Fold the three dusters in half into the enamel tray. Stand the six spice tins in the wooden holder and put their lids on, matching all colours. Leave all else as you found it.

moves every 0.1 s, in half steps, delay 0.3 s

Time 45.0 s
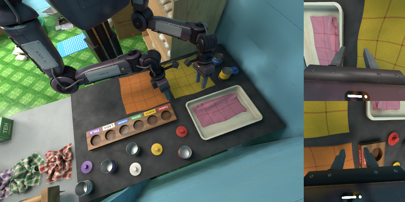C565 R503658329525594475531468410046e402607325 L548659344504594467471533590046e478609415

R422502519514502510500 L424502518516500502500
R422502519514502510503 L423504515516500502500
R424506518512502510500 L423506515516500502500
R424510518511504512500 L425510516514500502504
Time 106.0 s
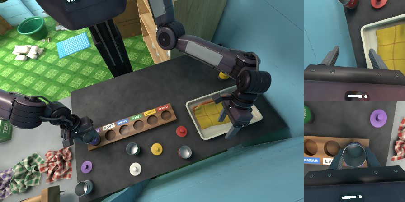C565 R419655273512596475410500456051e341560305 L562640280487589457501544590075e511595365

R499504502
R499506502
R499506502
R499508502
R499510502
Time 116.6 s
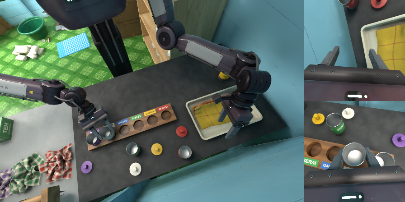C565 R438654278537576446418500443051e341565309 L562640279487589457501544590075e512595365

R499498502498500499500
R499500502
hold
R499502502501500498500
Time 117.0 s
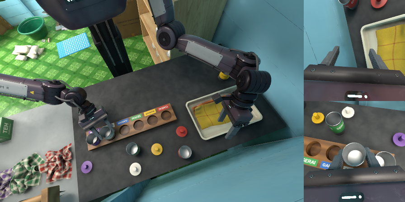C565 R438654278537575446418499443051e341565309 L562640280487589457501544590075e512595365

R499504502
R499504502
R499506502
R499510502
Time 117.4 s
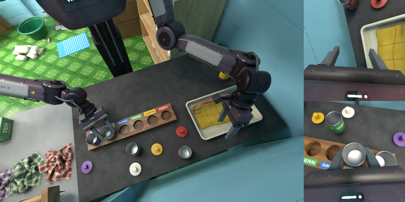C565 R438655278538575446418500443051e341565309 L562640280487589457501544590075e512595365

R499512502
R499512502
R499512502
R499510502
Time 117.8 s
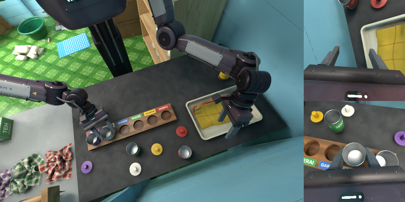C565 R438657278538575446418500443051e341566309 L562640280487589457501544590075e512595365

R499508502
R499506504
hold
R499502502
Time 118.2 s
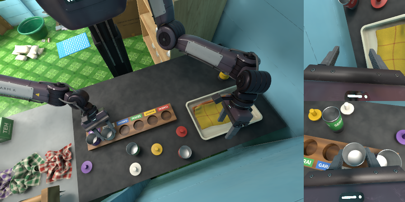C565 R438660278538575446418500443051e342568309 L562640280487589457501544590075e512595365

hold
hold
R499500502500500500510
hold
R499498502
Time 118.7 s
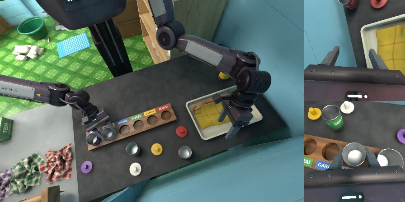C565 R438661278538575446418500443051e343568309 L562640280487589457501544590075e512595365

hold
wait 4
R499490502
R499478502
R499462502
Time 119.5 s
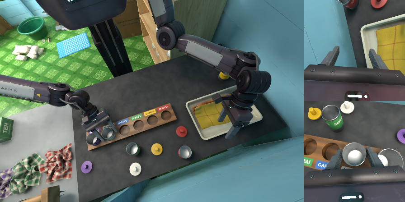C565 R438660278538575446418500443061e342568309 L562640280487589457501544590075e512595365

R501452502500500500503
R507454498501500502503
R516460494505500505505
R529476487510498507500e524498476
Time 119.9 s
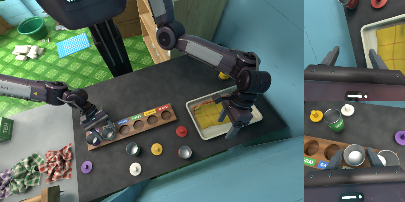C565 R438654278538575446418500443061e340565309 L562640280487589457501544590075e512595365

R541492480516496511500e545510465
R544498477517496513500
R545500480517498513504
R543504479517498513500
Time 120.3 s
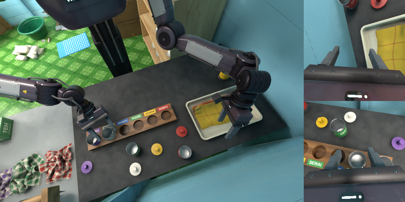C565 R442648276535579451419500442066e344564305 L562640280487589457501544590075e512596364

R544506477517498513500
R546508476517498513500
R548512478517498513500
R545512480515498513500
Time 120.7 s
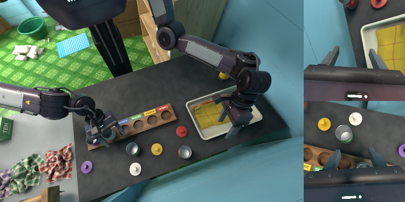C565 R453648270528588462420500440070e359570298 L562640280487589457501544590075e511595365

R541510480512498510500
R529508485509498507500
R519504491507498506500
R509500498
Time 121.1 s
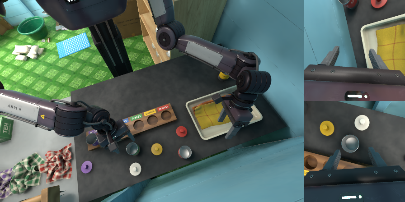C565 R463651264520594474421500439070e377572294 L562640279487589457501544590075e511595365

hold
hold
hold
hold
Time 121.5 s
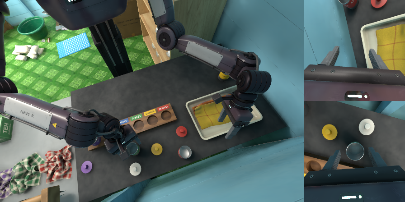C565 R467652263517596478421500438070e382572293 L562640280487589457501544590075e511595365

R496500499
hold
hold
hold
R497506503
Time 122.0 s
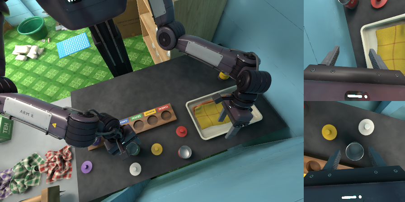C565 R467652262517596478421500438070e382572293 L562640280487589457501544590075e511595365

R498516501
R499524502
R499528502e510504501
R497528503
R498526501
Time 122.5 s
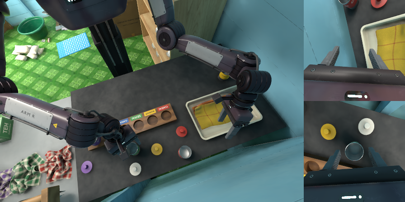C565 R467655262517596478421500438070e383573294 L562640280487589457501544590075e511595365

R499524504
R499520504
R499510502
hold
